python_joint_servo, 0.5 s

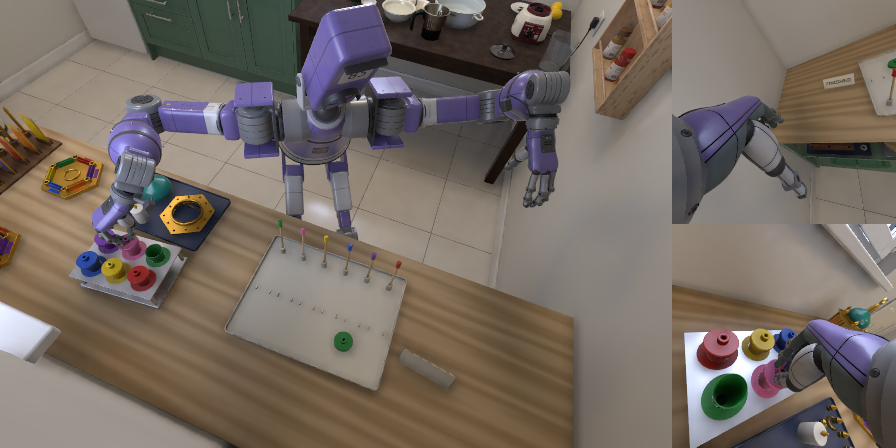R joints 138 110 -87 123 57 -96 76, 344 -553 132, 0 -1 -100, 36 -93 0, 6, tips 15 35 124, 24 56 125, 6 57 125, -10 44 55. L joints 140 91 -58 107 93 -98 16, 413 440 301, 0 0 -100, -100 0 0, 96, tips 15 12 123, 21 -106 124, 4 -106 125, -13 -107 122. Torso joints 264. Base. Camera 904 -128 944, -55 13 -83, 15 99 5
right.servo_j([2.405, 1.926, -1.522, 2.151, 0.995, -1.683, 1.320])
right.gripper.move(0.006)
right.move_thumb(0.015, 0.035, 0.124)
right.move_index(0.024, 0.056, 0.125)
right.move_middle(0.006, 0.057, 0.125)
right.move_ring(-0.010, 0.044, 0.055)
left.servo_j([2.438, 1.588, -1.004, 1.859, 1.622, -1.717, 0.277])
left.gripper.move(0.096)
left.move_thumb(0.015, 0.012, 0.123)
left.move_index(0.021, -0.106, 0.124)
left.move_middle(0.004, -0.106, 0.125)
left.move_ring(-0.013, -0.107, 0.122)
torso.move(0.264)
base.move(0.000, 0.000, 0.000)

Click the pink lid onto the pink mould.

right.servo_j([2.395, 1.935, -1.557, 2.157, 0.976, -1.649, 1.340])
right.gripper.move(0.000)
right.move_thumb(0.017, 0.049, 0.119)
right.move_index(0.023, 0.049, 0.123)
right.move_middle(0.006, 0.051, 0.122)
left.servo_j([2.439, 1.586, -1.003, 1.859, 1.622, -1.719, 0.278])
